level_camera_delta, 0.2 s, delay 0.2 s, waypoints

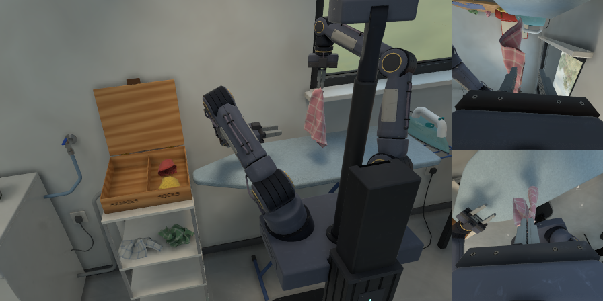R 349 493 1246, -3 99 -11, 97 0 -25, 2. L 174 686 1237, 98 3 19, -19 0 98, 40. Base. Camera 1745, -4 53 85, 100 7 0

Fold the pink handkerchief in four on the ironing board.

R502505500503490500498 L501502501500498500500 B500499500
